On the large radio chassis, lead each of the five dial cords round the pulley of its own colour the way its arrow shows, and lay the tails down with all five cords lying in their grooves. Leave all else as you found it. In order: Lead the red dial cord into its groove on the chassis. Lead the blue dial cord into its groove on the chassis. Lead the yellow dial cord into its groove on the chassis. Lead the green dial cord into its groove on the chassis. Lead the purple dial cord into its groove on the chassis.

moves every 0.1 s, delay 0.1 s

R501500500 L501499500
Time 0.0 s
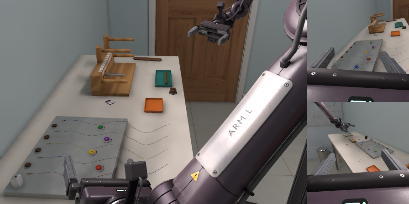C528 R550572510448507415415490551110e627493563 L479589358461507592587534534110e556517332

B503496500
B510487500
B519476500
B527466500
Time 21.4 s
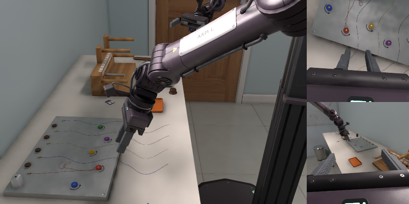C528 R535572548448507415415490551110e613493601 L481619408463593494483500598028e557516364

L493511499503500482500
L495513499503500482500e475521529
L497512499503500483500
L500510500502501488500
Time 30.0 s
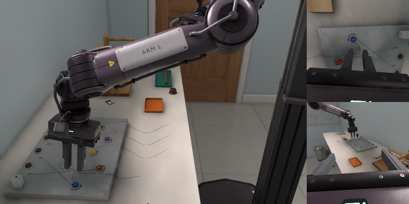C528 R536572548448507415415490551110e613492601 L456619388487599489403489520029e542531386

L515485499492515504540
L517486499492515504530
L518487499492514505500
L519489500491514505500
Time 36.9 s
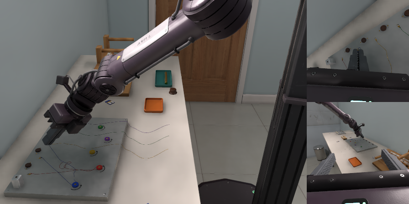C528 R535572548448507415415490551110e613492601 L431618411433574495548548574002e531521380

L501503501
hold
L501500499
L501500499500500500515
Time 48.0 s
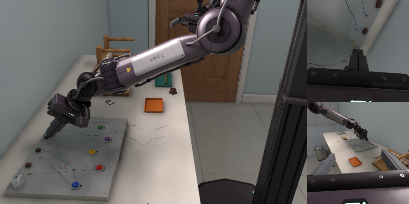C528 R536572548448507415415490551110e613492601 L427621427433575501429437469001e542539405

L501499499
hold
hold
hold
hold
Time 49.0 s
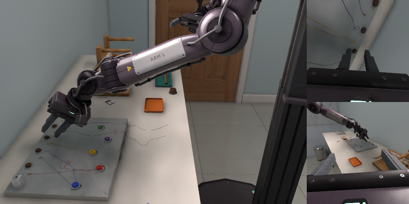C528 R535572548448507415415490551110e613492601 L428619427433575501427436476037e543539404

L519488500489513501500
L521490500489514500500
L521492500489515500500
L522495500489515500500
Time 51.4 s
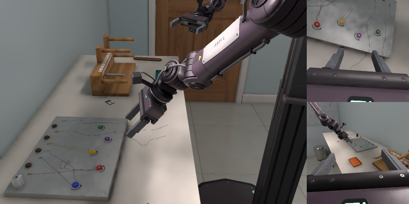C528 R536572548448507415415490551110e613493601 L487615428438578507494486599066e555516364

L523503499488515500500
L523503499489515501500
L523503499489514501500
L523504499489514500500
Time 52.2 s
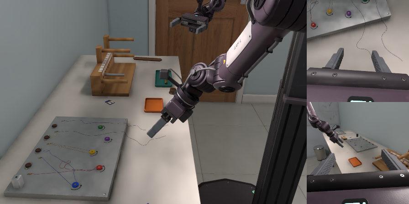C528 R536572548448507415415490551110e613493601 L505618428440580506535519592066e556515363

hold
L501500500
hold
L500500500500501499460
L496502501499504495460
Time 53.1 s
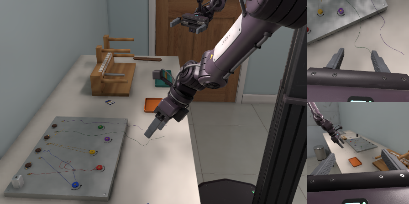C528 R536572548448507415415490551110e613493601 L503620429452588507548520585056e551512362

L489509500495509483467
L490510500496509484500
L491511500496509484500
L493513500495509483500
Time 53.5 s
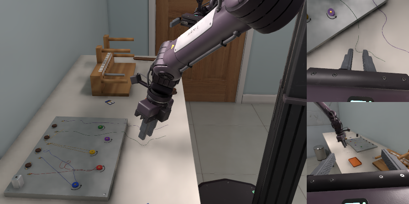C528 R535572548448507415415490551110e613493601 L498625429475597505563512576015e545515366

L495513500496509484500
L497511500497506489500
L500509499498503494500
L502505499499502497500
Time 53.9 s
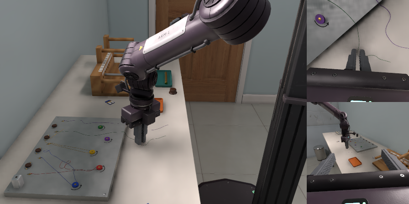C528 R535572548448507415415490551110e613493601 L494630429497600501573502568008e538522376

hold
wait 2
L501501499500500500497
hold
hold
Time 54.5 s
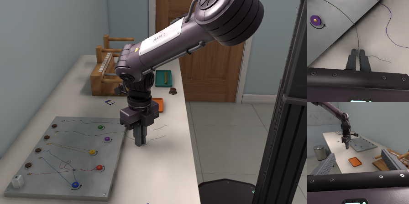C528 R536572548448507415415490551110e613493601 L495631429500600500575500567008e537523378

hold
hold
hold
L501497500501492500500
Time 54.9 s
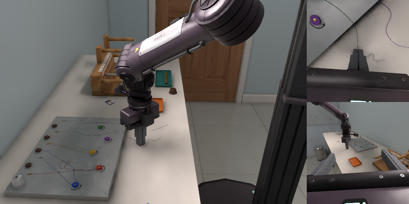C528 R536572548448507415415490551110e613493601 L495631429500600500575500567001e537523378

L503494500501485501500
L506493502501482501500e511502496
L508493503502481501500e513503497
L508495505502481501500
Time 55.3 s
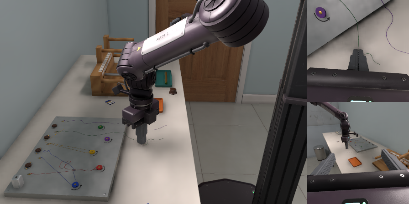C528 R535572548448507415415490551110e613493601 L496630430499600501561500579001e540524377

L508496506501481501500
L508497507501481501500
L507498509502481501500
L507499509501481501500
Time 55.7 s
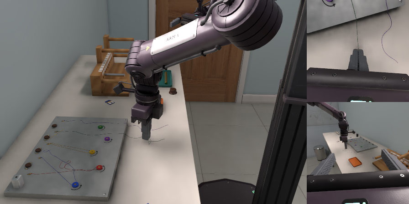C528 R536572548448507415415490551110e613493601 L499628433497600503536498593001e545525376

L507498509501481501500
L506498508501482501500
L506499509502482501500
L504499509502481501500
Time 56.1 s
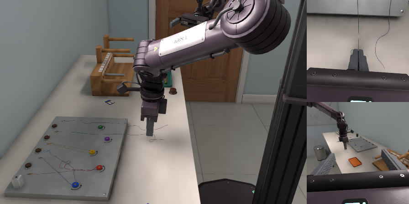C528 R536572548448507415415490551110e613493601 L502627437495600504507497600001e549527377

L505499509501481500500
L503499510501481501500
L504500510501481501500e513509509
L503499511502481501500e513510510
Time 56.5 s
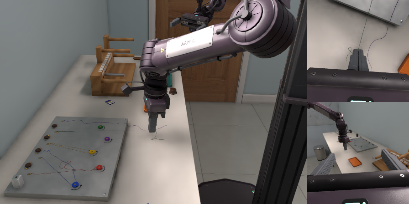C528 R536572548448507415415490551110e613493601 L503627441493600504478495597001e553530379

L502499511502482501500
L500499509501483501500
L501500508501485500500
L501500504501491500500
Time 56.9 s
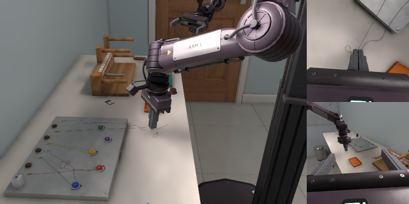C528 R536572548448507415415490551110e613493601 L504627446490599504452492587001e558534383

L501500500
hold
L501500499500500500500
L501500500
L501499504
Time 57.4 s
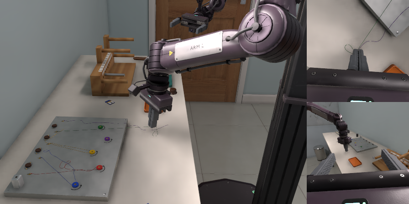C528 R536572548448507415415490551110e613493601 L503627447490599503445491583001e559535384

L500499507
L500500509501500500500
L500500509
L500499510501498499500
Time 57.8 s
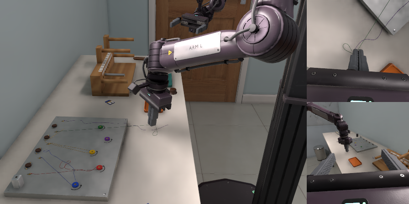C528 R536572548448507415415490551110e613493601 L503627450490599504445491583001e559536386

L499499512501495499500
L496498518502492500500
L492495524503489501500
L488492529504486502500
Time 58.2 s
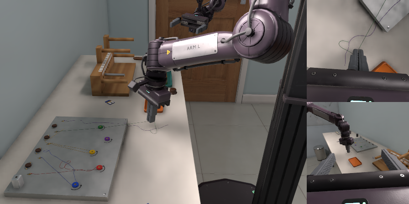C528 R536572548448507415415490551110e613493601 L502626456490599505439490579001e558538391

L484489531506485504500
L481489529508485506500
L479491526510486508500
L478494522511487509500
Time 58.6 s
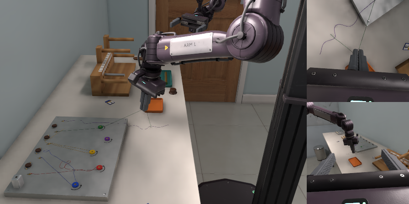C528 R536572548448507415415490551110e613493601 L495623469483598510424480562001e557541398

L477497519511488509500
L475498517511488509500
L474498516512489510500
L472498513512489510500
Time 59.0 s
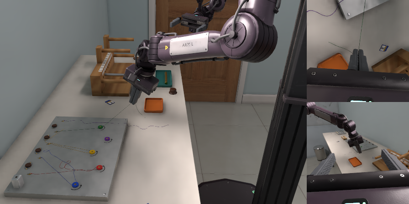C528 R536572548448507415415490551110e613493601 L484621478468592521418462542001e554541399

L469497511512489510500e498503512
L465497509512489509500e497504516
L461498505512489508500
L456498500511487506500
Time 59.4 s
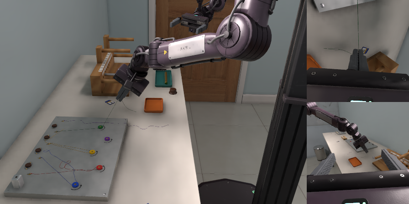C528 R536572548448507415415490551110e613493601 L471621484451582529419445520001e553542404

L453498494510485503500
L453498487509484500500
L456498481508483499500
L461498475507483499500
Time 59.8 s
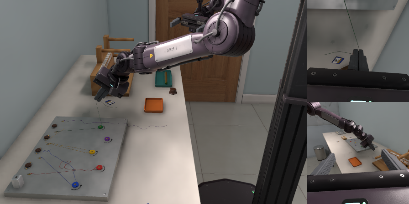C528 R536572548448507415415490551110e613493601 L450621482441575529420440494001e546542413

L465498470507484498500
L470499466507484498500
L474499463507483499500
L480498462507483499500
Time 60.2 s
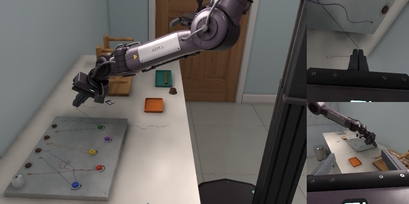C528 R536572548448507415415490551110e613492601 L434621470437575521423444468001e540541417

L486499460507484498500
L493500459508484498500
L500501460508484499500
L506501468506486499500
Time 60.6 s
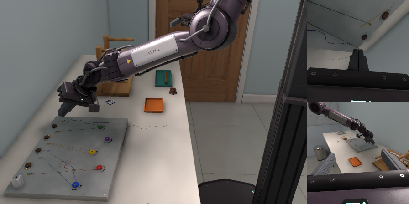C528 R536572548448507415415490551110e613492601 L427620453434574514433452443001e540540415

L507500477504490499500
L505500488503495499500
L502500495501498500500
hold
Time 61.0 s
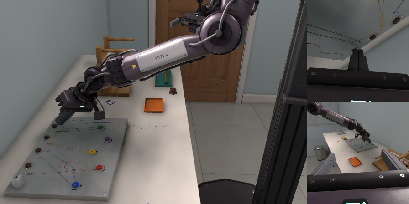C528 R536572548448507415415490551110e613492601 L430621442434575509442457430001e545542413

hold
L501499499500500500515
hold
hold
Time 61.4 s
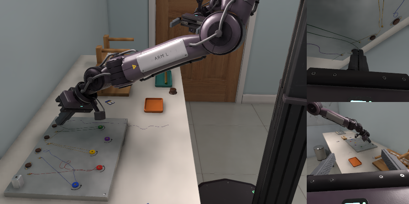C528 R535572548448507415415490551110e613493601 L429621442434574508443457430001e545542413

hold
hold
hold
L507491500497505500540
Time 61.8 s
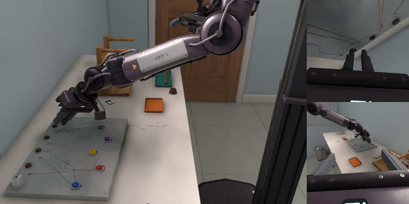C528 R536572548448507415415490551110e613492601 L430621442434574508443457430016e545542413

L515482500495509501540
L526481501493513502536
L535483501491515502500
L541488502490516502500
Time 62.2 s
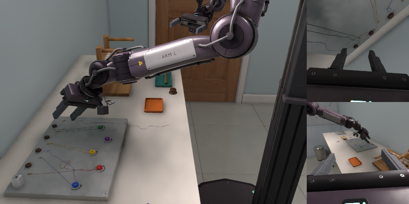C528 R535572548448507415415490551110e613492601 L436615443434574511436452441056e552542406

L542493503490516502500
L542497503490516502500e524492475
L542498503490517502500e522490476
L543499502490516502500
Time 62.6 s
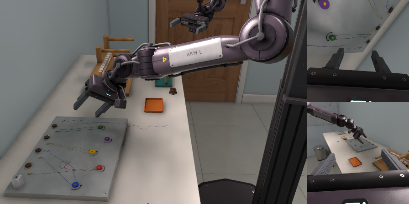C528 R536572548448507415415490551110e613493601 L454611444435574516426442466066e564539393

L543500502491516502500
L543502502491516502500
L543503502490516502500
L542503502490516502500
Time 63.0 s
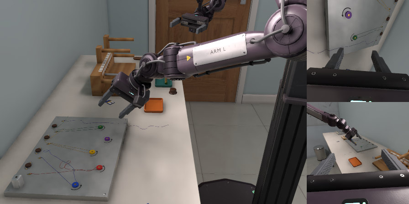C528 R536572548448507415415490551110e613493601 L473611446437575520422437495066e572533382

L542503501490516502500
L543504501490516502500
L543505501490516502500
L542506501491516502500
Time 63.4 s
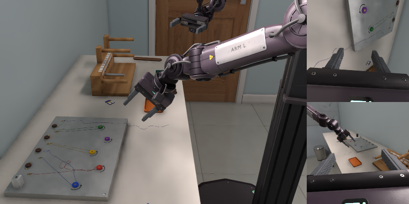C528 R536572548448507415415490551110e613493601 L492613447441577523427436524066e576527374

L542506502491516502500
L543506501490516502500
L541505501490516502500
L534505501492513501500
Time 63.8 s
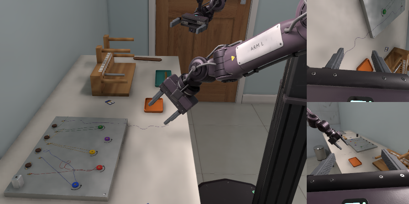C528 R536572548448507415415490551110e613493601 L510616448444579526438440550066e578522369

L525504500494509501500
L514502500497505501500
L505501499499502500500
hold
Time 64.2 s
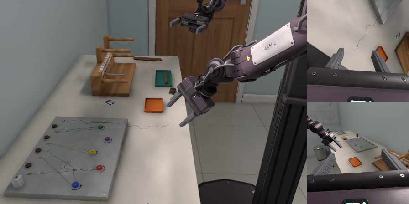C528 R536572548448507415415490551110e613493601 L522617448447581527447444564066e579520368

hold
hold
hold
L497501502497506498460
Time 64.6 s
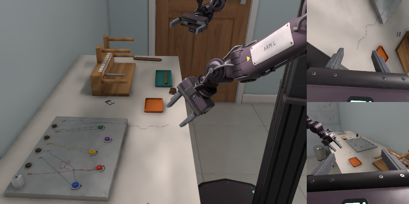C528 R535572548448507415415490551110e613493601 L522617448448581527447445565066e579520368

L494503503494511496460
L492504503492514494460
L492504503492515494500
L492504503492515494460
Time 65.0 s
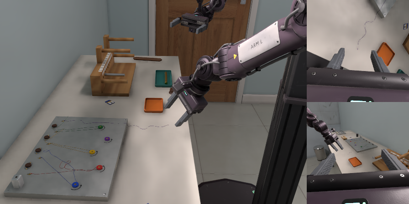C528 R536572548448507415415490551110e613493601 L519619450457587526456455578055e574521367

R501499499 L493505503492515494461
L493505503492515494500
L493506503491515494500
L493506502491515493500
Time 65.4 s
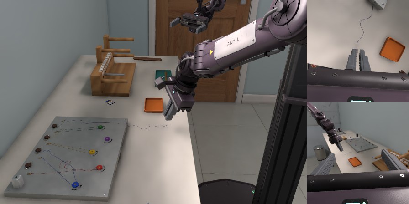C528 R536572548448507415415490551110e613493601 L515621451471593523473469591007e566523369

L493506503492516493500
L493507503492516494500e488515518
L494508502492515494500
L496508501492515494500
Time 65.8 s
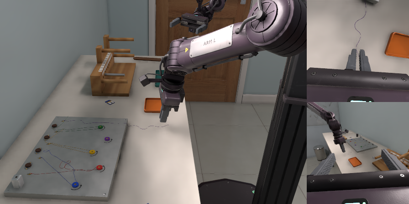C528 R535572548448507415415490551110e613493601 L512625453485598516493483598007e559528375

L495508501491515494500
L496510501491515494500
L497510500492514494500
L499509499494510495500
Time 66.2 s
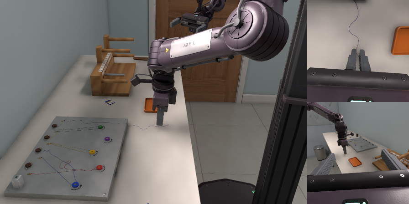C528 R535572548448507415415490551110e613493601 L510629454496600505515496599007e552534384

L500507500497506497500
L500504499499503499500
hold
hold
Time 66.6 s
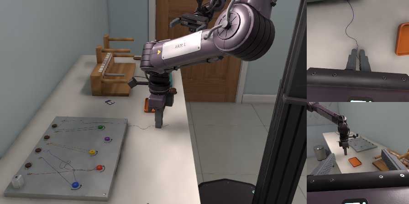C528 R536572548448507415415490551110e613493601 L509631454500600500523500597007e548536390

hold
L500501499500500500506
hold
hold
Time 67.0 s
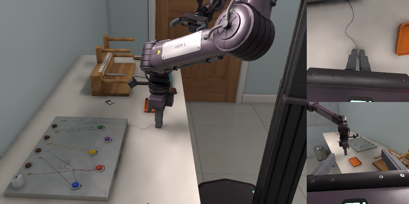C528 R536572548448507415415490551110e613493601 L509631454500600500523500597007e548536390

hold
hold
hold
L501501498500499501496
hold
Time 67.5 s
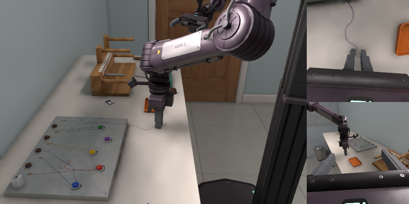C528 R536572548448507415415490551110e613493601 L509631454500600500523500597013e548536390

L501501498500500500500
hold
hold
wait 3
L501494499
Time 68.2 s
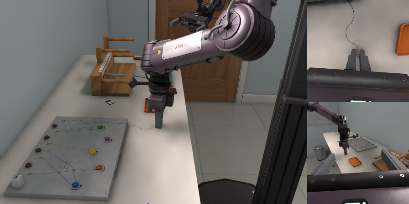C528 R536572548448507415415490551110e613493601 L509631454500600500523500597008e548536390

L501488499
L502484499
L504484498
L503490498
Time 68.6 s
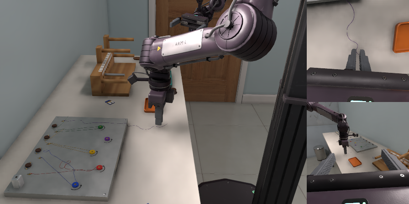C528 R535572548448507415415490551110e613493601 L509627454500600500523500597008e549535389

hold
hold
hold
hold
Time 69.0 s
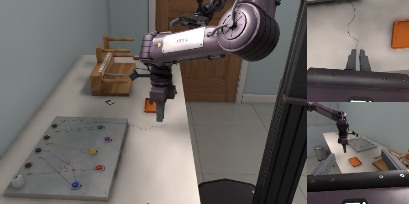C528 R536572548448507415415490551110e613493601 L510625453500600500523500597008e550535388

L498505499500504500500
L496510499500508500500
L497512498500509500500
L498512498500509500500
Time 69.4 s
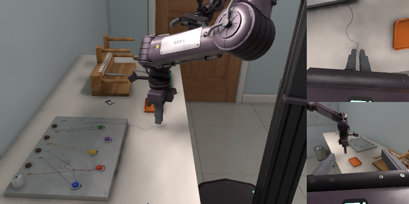C528 R536572548448507415415490551110e613493601 L509628453500600500530500595008e548535389

L500510499501506500500
L500507499
hold
L501501499
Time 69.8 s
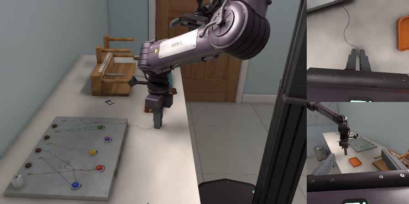C528 R536572548448507415415490551110e613493601 L508631453500600500537499593008e546534389

hold
L501501499500500500500
L501501499500500500497
hold
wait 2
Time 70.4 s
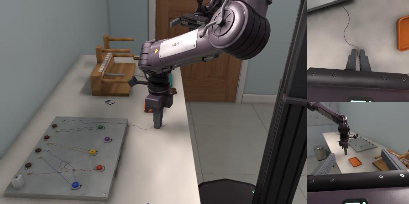C528 R536572548448507415415490551110e613493601 L508631453500600500537500593006e546534389

hold
hold
L508492499500499501500
L515483498500498501500
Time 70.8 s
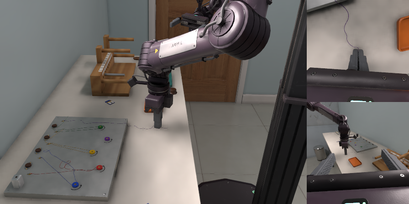C528 R536572548448507415415490551110e613493601 L508631453500600500537500593001e546534389

L520477493500498501500e516496486
L523477487500497501500
L520482477500496502500
L512488468500496502500
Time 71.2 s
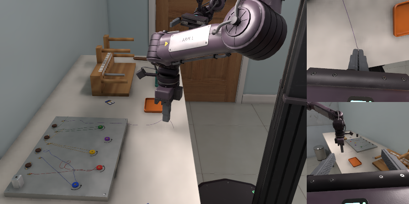C528 R536572548448507415415490551110e613493601 L516623451498600500534501594001e552532382

L503495463499497501500
L496499462499497501500
L493500461500497501500
L491500462500497502500
